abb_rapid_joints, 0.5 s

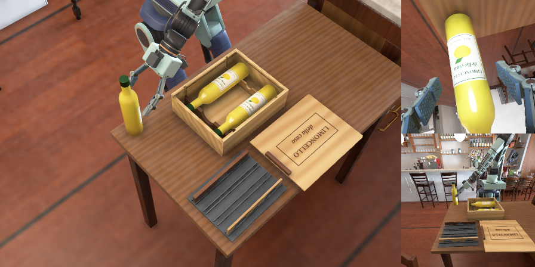R joints -2 41 -53 138 21 -17 33, 251 -439 134, 0 -74 -67, 100 0 0, 90. Torso joints 368. Base. Camera 997 -876 1287, -39 37 -85, 68 73 1
MoveAbsJ [-1.5,40.9,-53.2,137.6,21.2,-17.3,33.1], vmax, fine, tool0;
g_MoveTo 90.1;
Set_torso [367.8];
Set_base [0.0,0.0,0.0];

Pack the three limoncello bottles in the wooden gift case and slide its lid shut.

MoveAbsJ [4.5,42.7,-48.9,135.4,19.0,-19.4,34.3], vmax, fine, tool0;
Set_base [0.0,-0.1,0.0];
